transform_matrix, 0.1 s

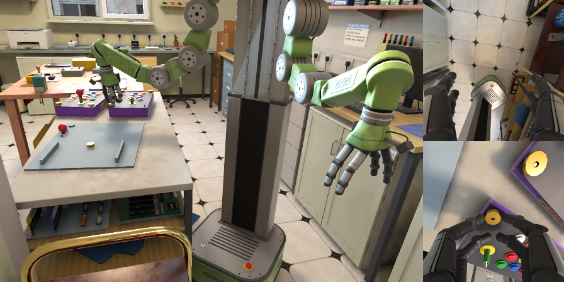R 160 -645 74, -13 4 -99, -32 -95 0, 29, tips 19 -22 145, 18 23 146, -18 12 142, -18 -11 142. L 417 462 139, 0 0 -100, 79 -62 0, 126, tips 18 74 147, 18 -74 147, -18 -74 147, -18 74 147. Base. Camera 1109 442 494, -80 -45 -41, -50 86 3
right matrix: 0.937 -0.322 -0.133 0.160 -0.319 -0.947 0.041 -0.645 -0.139 0.004 -0.990 0.074; gripper: 0.029; thumb: 0.019 -0.022 0.145; index: 0.018 0.023 0.146; middle: -0.018 0.012 0.142; ring: -0.018 -0.011 0.142
left matrix: 0.616 0.788 -0.001 0.417 0.788 -0.616 0.000 0.462 -0.001 -0.001 -1.000 0.139; gripper: 0.126; thumb: 0.018 0.074 0.147; index: 0.018 -0.074 0.147; middle: -0.018 -0.074 0.147; ring: -0.018 0.074 0.147
base: 0.000 0.000 0.000

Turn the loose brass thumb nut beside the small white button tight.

right matrix: 0.938 -0.320 -0.132 0.160 -0.318 -0.947 0.041 -0.645 -0.139 0.003 -0.990 0.074; gripper: 0.035; thumb: 0.019 -0.025 0.146; index: 0.018 0.026 0.146; middle: -0.018 0.023 0.146; ring: -0.018 -0.023 0.146
left matrix: 0.616 0.788 -0.001 0.417 0.788 -0.616 -0.002 0.461 -0.002 0.000 -1.000 0.139
